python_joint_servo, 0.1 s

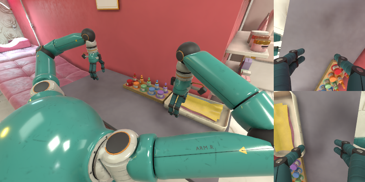R joints 130 93 -58 122 115 -106 -116, 426 -261 143, 9 -1 -100, -100 0 -9, 79, tips 0 -49 146, 12 47 146, -12 47 147. L joints 139 96 -69 121 -64 104 80, 424 273 148, 9 0 -100, 94 34 9, 79, tips 0 49 146, 12 -47 147, -12 -47 147. Torso joints 252. Base. Camera -10 -379 503, 65 52 -55, 61 -79 -2
right.servo_j([2.269, 1.620, -1.015, 2.121, 2.005, -1.846, -2.024])
right.gripper.move(0.079)
right.move_thumb(0.000, -0.049, 0.146)
right.move_index(0.012, 0.047, 0.146)
right.move_middle(-0.012, 0.047, 0.147)
left.servo_j([2.429, 1.681, -1.200, 2.116, -1.117, 1.810, 1.401])
left.gripper.move(0.079)
left.move_thumb(0.000, 0.049, 0.146)
left.move_index(0.012, -0.047, 0.147)
left.move_middle(-0.012, -0.047, 0.147)
torso.move(0.252)
base.move(0.000, 0.000, 0.000)

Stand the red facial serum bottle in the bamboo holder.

finish()
